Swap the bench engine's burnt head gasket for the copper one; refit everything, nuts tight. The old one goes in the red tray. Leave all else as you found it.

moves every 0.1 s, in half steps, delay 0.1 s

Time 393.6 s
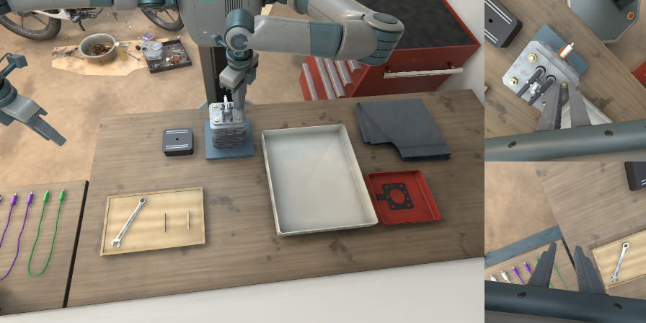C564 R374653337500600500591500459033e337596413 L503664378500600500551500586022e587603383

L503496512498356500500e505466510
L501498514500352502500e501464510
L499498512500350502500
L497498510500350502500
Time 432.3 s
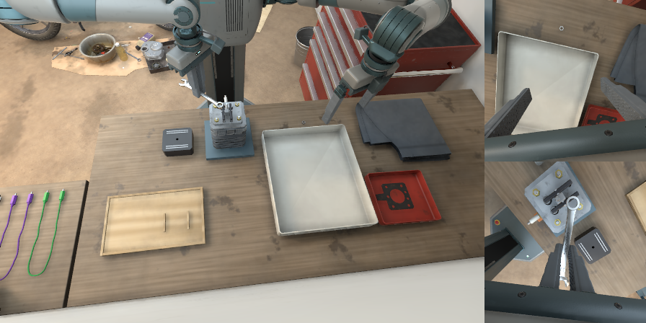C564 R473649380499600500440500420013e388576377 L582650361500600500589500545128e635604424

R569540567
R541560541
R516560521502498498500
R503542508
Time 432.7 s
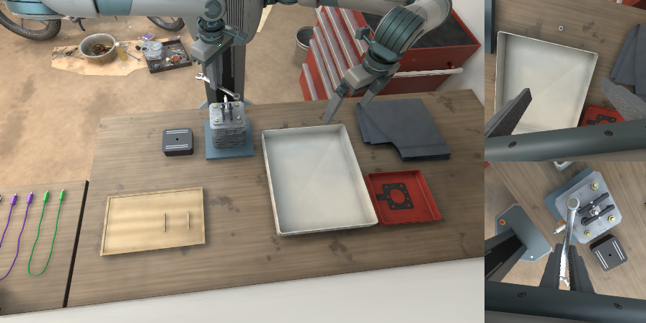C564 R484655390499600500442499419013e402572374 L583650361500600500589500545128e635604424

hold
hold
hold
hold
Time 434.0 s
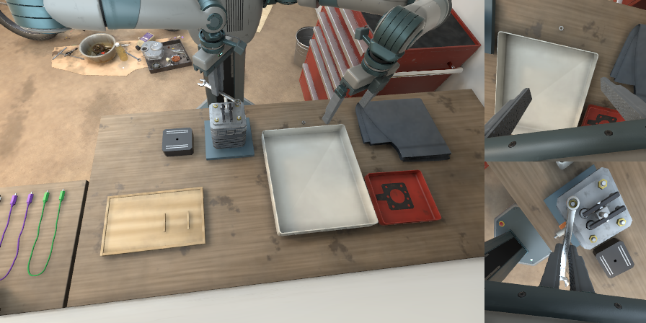C564 R485661391500600500442500418013e404577372 L582650361500600500589500545128e635604424

R496500502
hold
R494502500500498500500
R494500498500496500500
R496500500
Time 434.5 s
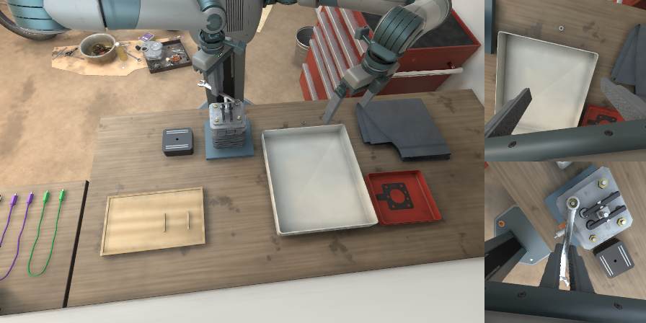C564 R484662391500600500443500418013e404577372 L582650361500600500589500545128e635604424

R500500502500500498500
R500500506500506498500
R501500508500508500500
R498500506
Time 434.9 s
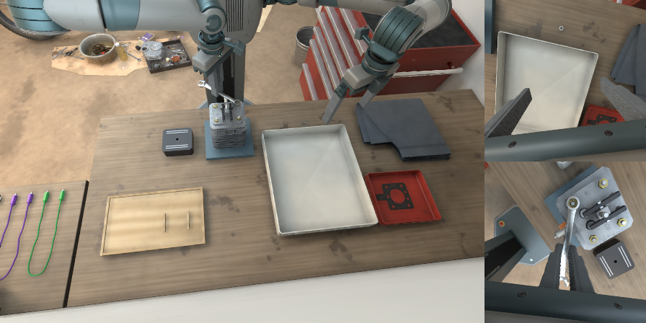C564 R484662391501600500443500418013e403577372 L582650361500600500589500545128e635604424

R498500502500502500500
R498500498500496500500
R496500498500494500500
R496500500
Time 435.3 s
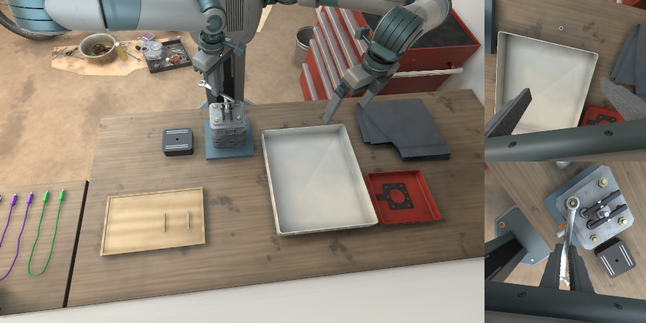C564 R484662391500600500441500419013e404577371 L582650361500600500589500545128e635604424

R498502502500500500500
hold
hold
R498500502
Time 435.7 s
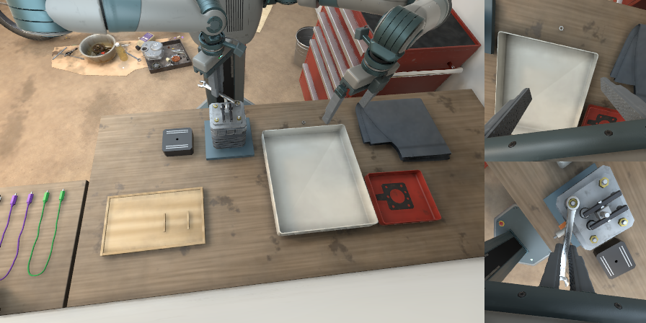C564 R484663391500600500442500418013e404578371 L582650361500600500589500545128e635604424

hold
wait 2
R509498515498522498500
R520498527498546498500e533472506
R531498536500564500500e549462508
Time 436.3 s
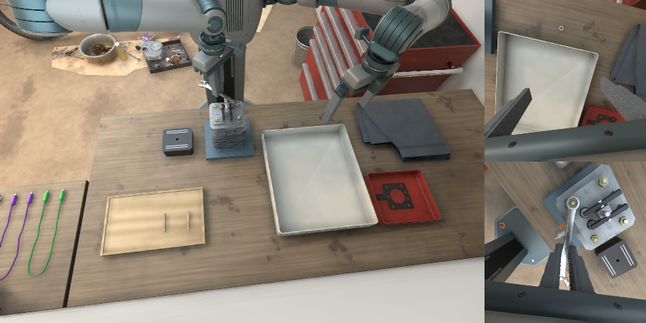C564 R485663392500600500438500422013e404578371 L582650361500600500589500545128e635604424

R537498535500570500500
R542498531500572498500
R544498527500572498500
R548498522500572498500
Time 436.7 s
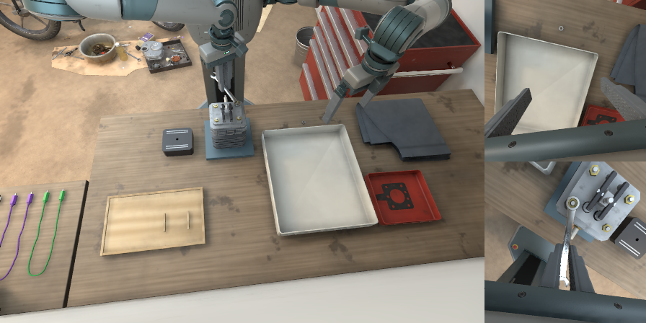C564 R491663397499600499413499451013e413571373 L582650362500600500589500545128e635604424

R550498518500572498500
R551498512500574498500
R553498508500574498500
R552498502500574498500e556472518
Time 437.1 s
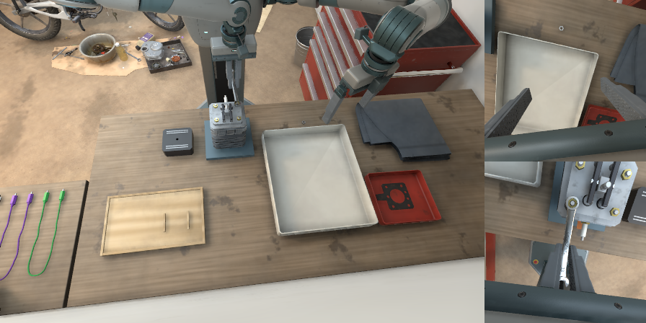C564 R499663399499600499401499490013e423566375 L582650361500600500589500545128e635604424

R554498496500574498500
R553498490500574496500
R553498484500576496500
R550498478498576496500
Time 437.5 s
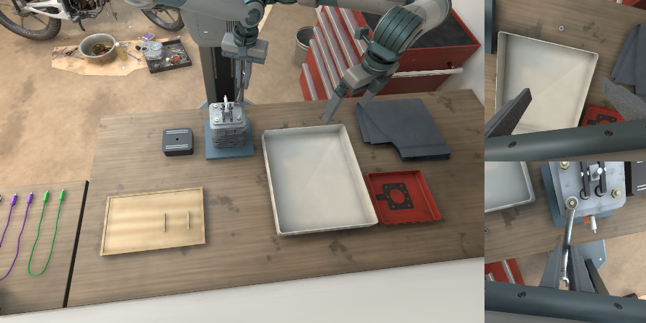C564 R507663399499600500405499530013e432561378 L582650362500600500589500545128e635604424

R550498474498576496500
R546498468498576498500
R541498465498574498500
R530498472498556496500
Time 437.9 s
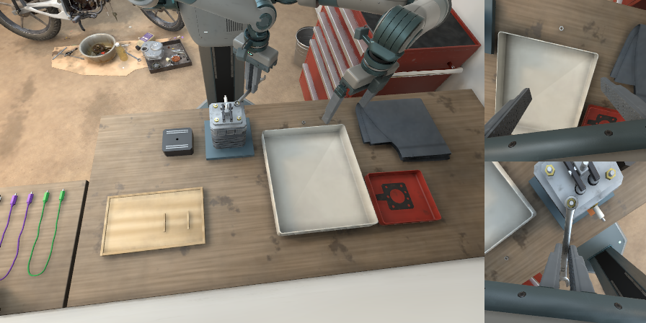C564 R514663395498600501424498565013e439559381 L582650362500600500589500545128e635604424

R519498481
hold
hold
hold
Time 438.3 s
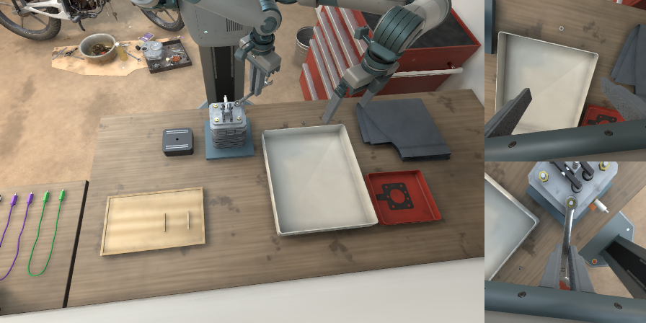C564 R516663393499600501436498577013e442558382 L582650362500600500589500545128e635604424

hold
R498498502498492498500
R493498509498480498500
R493498509498480498500
R493496509500484498500
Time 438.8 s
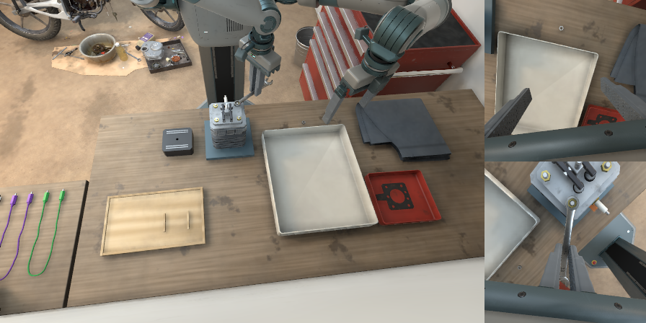C564 R516663393499600500432500574013e442558382 L582650361500600500589500545128e635604424

R494494506500490498500
R494492506500492498500
R498492502500498500500
R500492500500504500500
